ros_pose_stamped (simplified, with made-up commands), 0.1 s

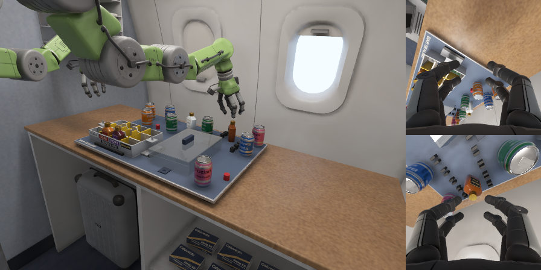R 733 -232 157, 29 -15 -94, 46 89 0, 42, tips 18 -29 146, 18 29 146, -18 28 147, -18 -28 147. L 483 323 187, 10 -14 -98, 82 58 0, 51, tips 18 33 147, 18 -33 147, -18 -32 147, -18 33 147. Base. Camera -151 -629 435, 79 48 -38, 54 -84 5
right_pose: {position: {x: 0.7329, y: -0.2318, z: 0.1569}, orientation: {x: 0.233, y: 0.958, z: -0.041, w: 0.162}}
right_gripper: {position: 0.0416}
right_thumb: {thumb_x: 0.0181, thumb_y: -0.0286, thumb_z: 0.1463}
right_index: {index_x: 0.0184, index_y: 0.0290, index_z: 0.1465}
right_middle: {middle_x: -0.0184, middle_y: 0.0284, middle_z: 0.1468}
right_ring: {ring_x: -0.0184, ring_y: -0.0282, ring_z: 0.1466}
left_pose: {position: {x: 0.4832, y: 0.3230, z: 0.1874}, orientation: {x: 0.459, y: 0.884, z: -0.039, w: 0.078}}
left_gripper: {position: 0.0505}
left_thumb: {thumb_x: 0.0182, thumb_y: 0.0333, thumb_z: 0.1468}
left_index: {index_x: 0.0184, index_y: -0.0332, index_z: 0.1466}
left_middle: {middle_x: -0.0184, middle_y: -0.0324, middle_z: 0.1466}
left_ring: {ring_x: -0.0184, ring_y: 0.0332, ring_z: 0.1467}
base: {forward: 0.0000, left: 0.0000, turn_left: 0.000}

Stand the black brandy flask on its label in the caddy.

right_pose: {position: {x: 0.7396, y: -0.2372, z: 0.1572}, orientation: {x: 0.228, y: 0.959, z: -0.041, w: 0.165}}
right_gripper: {position: 0.0414}
right_thumb: {thumb_x: 0.0181, thumb_y: -0.0285, thumb_z: 0.1463}
right_index: {index_x: 0.0184, index_y: 0.0291, index_z: 0.1464}
right_middle: {middle_x: -0.0184, middle_y: 0.0282, middle_z: 0.1467}
right_ring: {ring_x: -0.0184, ring_y: -0.0283, ring_z: 0.1465}
left_pose: {position: {x: 0.4830, y: 0.3232, z: 0.1873}, orientation: {x: 0.459, y: 0.884, z: -0.039, w: 0.078}}
left_gripper: {position: 0.0509}
left_thumb: {thumb_x: 0.0182, thumb_y: 0.0331, thumb_z: 0.1467}
left_index: {index_x: 0.0184, index_y: -0.0333, index_z: 0.1465}
left_middle: {middle_x: -0.0184, middle_y: -0.0327, middle_z: 0.1467}
left_ring: {ring_x: -0.0184, ring_y: 0.0333, ring_z: 0.1466}
base: {forward: 0.0002, left: 0.0000, turn_left: 0.000}
